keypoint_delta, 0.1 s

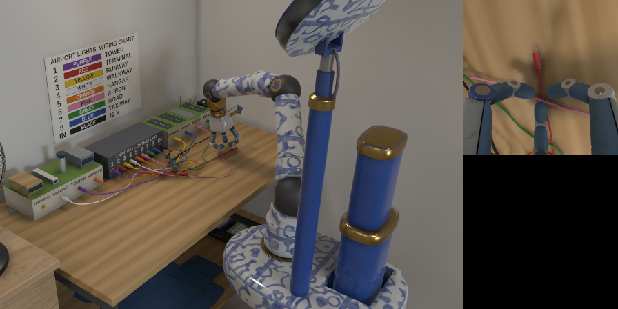R 14 924 1838, 21 95 22, 15 19 -97, 20, tips 0 -18 133, 16 9 133, -16 9 133. Base. Camera 960, 2 46 89, 100 -4 0

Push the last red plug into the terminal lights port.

R508504503492499503498498513t500500500i500500500m500500500 B500500500
